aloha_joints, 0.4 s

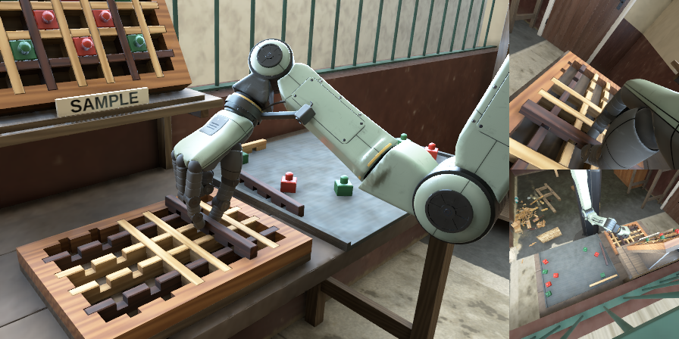R joints -44 11 109 42 -104 -60, 299 407 60, -5 7 -100, -50 86 9, 1, tips 20 43 148, 22 71 150, 8 54 78, -14 51 69. Torso joints 578. Base. Camera -332 433 393, 92 -14 -37, -15 -99 3
[-0.761, 0.187, 1.907, 0.740, -1.814, -1.041, 0.01, 0.020, 0.043, 0.148, 0.022, 0.071, 0.150, 0.008, 0.054, 0.078, -0.014, 0.051, 0.069, 0.578, 0.000, 0.000, 0.000]

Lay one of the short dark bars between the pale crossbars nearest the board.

[-0.775, 0.181, 1.888, 0.708, -1.801, -1.054, 0.01, 0.022, 0.058, 0.143, 0.024, 0.055, 0.144, 0.008, 0.054, 0.078, -0.014, 0.051, 0.069, 0.578, 0.000, 0.000, 0.000]
